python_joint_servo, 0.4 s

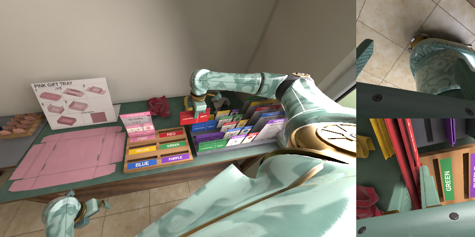R joints 69 65 -74 111 106 -104 10, 428 -342 989, 6 -5 -100, -93 37 -7, 13. L joints 1 5 -1 95 41 -111 38, 346 264 736, 0 0 -100, 0 -100 0, 110. Torso joints 398. Base. Head -32 48. Camera 113 -42 1434, 57 -35 -74, -53 -85 0
right.servo_j([1.207, 1.142, -1.299, 1.940, 1.851, -1.819, 0.167])
right.gripper.move(0.013)
left.servo_j([0.014, 0.091, -0.021, 1.658, 0.721, -1.942, 0.661])
left.gripper.move(0.110)
torso.move(0.398)
base.move(0.000, 0.000, 0.000)
head.move(-0.559, 0.837)

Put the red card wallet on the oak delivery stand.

right.servo_j([1.251, 0.829, -1.351, 1.769, 1.723, -1.875, 0.328])
right.gripper.move(0.010)
left.servo_j([0.014, 0.091, -0.021, 1.658, 0.721, -1.941, 0.660])
